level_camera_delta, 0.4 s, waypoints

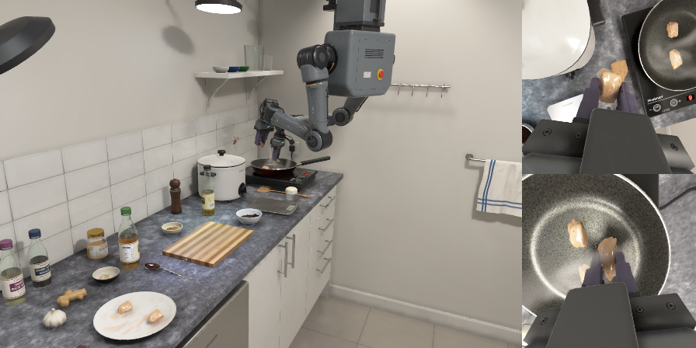R 93 576 2351, -16 98 11, 42 -3 91, 22. L 1 423 2069, -23 93 30, 78 0 62, 28. Base. Camera 708, 0 28 96, 100 -1 0

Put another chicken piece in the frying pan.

R487543512500500501499 L500500500499501500499 B500500501
